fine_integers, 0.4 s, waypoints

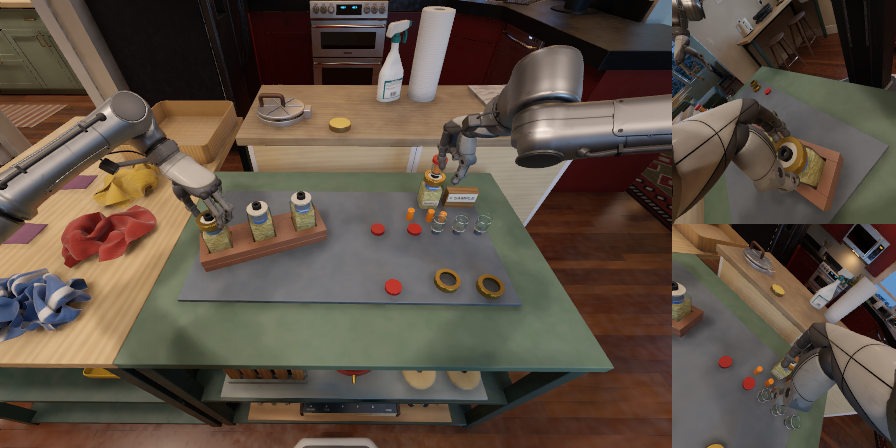R 625 -237 256, 0 0 -100, 98 20 0, 22, tips 14 24 134, 17 77 135, 7 47 80, -11 43 71. L 595 294 146, 0 -1 -100, 33 94 -1, 57, tips 12 -12 134, 26 -85 136, 6 -85 136, -11 -46 60. Base. Head 0 46. Camera 137 0 600, 69 0 -72, 0 -100 0
62538,-23668,25552,-19913,-24281,16,2201,1425,2408,13367,1652,7732,13517,694,4726,8015,-1119,4336,7075,59548,29439,14638,-5270,-30960,108,5744,1222,-1175,13394,2606,-8539,13559,635,-8539,13564,-1064,-4553,6043,0,0,0,13,7987

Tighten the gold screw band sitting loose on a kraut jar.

62511,-23662,25561,-19914,-24282,23,2196,1434,2484,13418,1606,7628,13550,687,4744,8006,-1120,4363,7056,59525,29448,14664,-4315,-31098,114,6862,1143,-895,13399,2604,-9319,13556,633,-9319,13562,-1060,-4348,7080,3,-3,-2,19,7987
